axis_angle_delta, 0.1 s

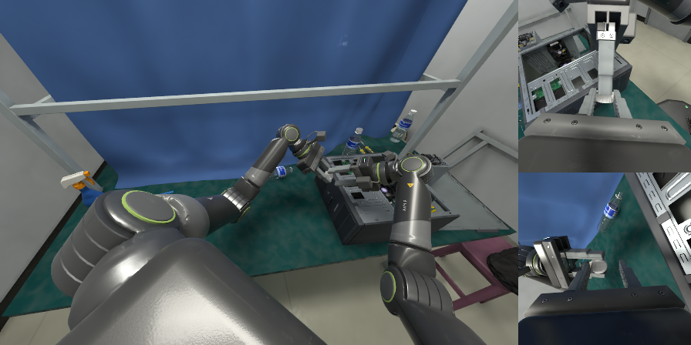R 612 83 263, -5 80 -60, 17 -58 -79, 53. L 610 105 259, 18 -77 -60, -98 -11 -16, 31. Camera 123 49 707, 56 42 -71, 60 -80 0

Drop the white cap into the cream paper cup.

right position: 0.2 -2.1 1.6; rotation: -0.78 -0.62 -0.08 0.1; gripper: 8.6
left position: -1.2 3.1 0.1; rotation: 0.26 -0.80 -0.54 16.8; gripper: 2.7
